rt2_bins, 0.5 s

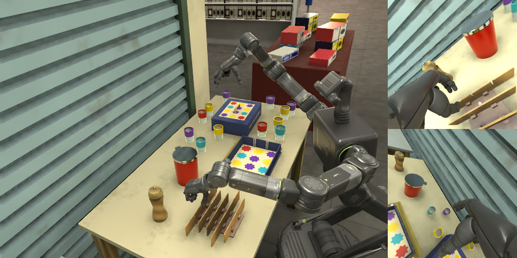R 519 -254 391, 0 0 -100, 100 0 0, 96, tips 15 -12 123, 23 106 124, 6 106 125, -10 40 66, -21 39 60. L 705 260 113, 5 -3 -100, -86 50 -6, 28, tips 15 -23 124, 24 -64 126, 6 -68 126, -10 -40 66, -21 -39 60. Base. Camera 658 1107 970, 4 -85 -52, -100 1 -8

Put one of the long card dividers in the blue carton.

0 128 128 128 128 128 128 0 128 128 128 128 128 128 128 128 128 128 128 128 128 128 128 128 128 119 128 128 128 255 128 119 126 127 134 127 128 133 126 128 128 127 128 128 127 128 128 128
